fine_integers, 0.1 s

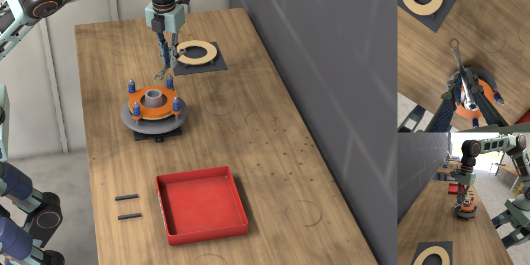R 589 76 172, 6 7 -100, 78 -63 0, 13. Base. Camera 363 -1563 1231, 14 76 -63, 98 -19 -1
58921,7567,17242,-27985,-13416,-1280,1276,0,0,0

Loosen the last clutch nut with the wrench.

55366,11406,17242,-28410,-12413,-1204,0,-15,9,0
